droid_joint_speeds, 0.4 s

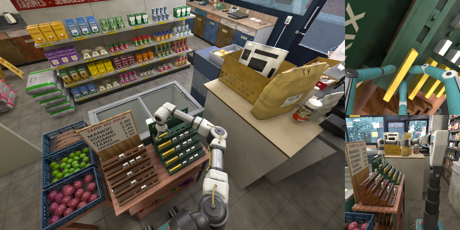R joints 76 51 -73 82 -102 90 30, 602 -279 222, 8 1 -100, -100 1 -8, 28, tips 0 -22 200, 16 10 200, -16 11 199. Torso joints 464. Base. Camera 46 -50 1186, 56 -33 -76, -51 -86 0

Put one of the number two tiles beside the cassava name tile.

[0.16, -0.09, 0.05, 0.09, 0.05, 0.20, 0.17, 0.83, 0.000, 0.004, -0.001, -0.001, -0.002, 0.001, 0.000, 0.000, 0.000, 0.000, 0.000, 0.000, 0.000]
